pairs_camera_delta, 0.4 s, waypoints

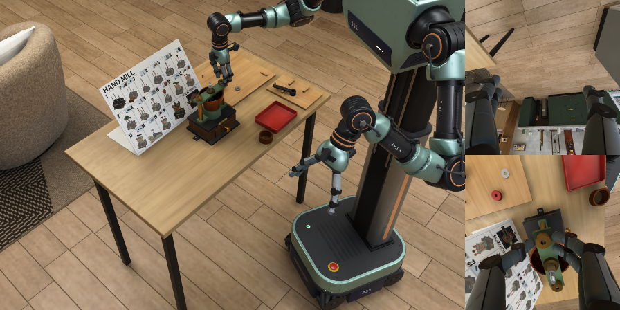R -43 -302 1888, 2 69 73, 57 59 -57, 30, tips 0 -24 145, 12 23 146, -12 23 147. L 209 91 1243, -36 79 49, 53 61 -59, 126, tips 0 75 145, 12 -74 147, -12 -74 147. Base. Camera 1382, -2 -69 -73

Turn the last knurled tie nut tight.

R: position x=-3 y=+6 z=+6 rotation rx=-1.3 ry=-36.8 rz=-38.8 grip=-8 thumb thumb_x=+0 thumb_y=+4 thumb_z=+0 index index_x=+0 index_y=-4 index_z=+0 middle middle_x=+0 middle_y=-4 middle_z=+0 | L: rotation rx=+0.1 ry=+0.0 rz=+0.0 | base forward=+0 left=+0 turn_left=+0.0
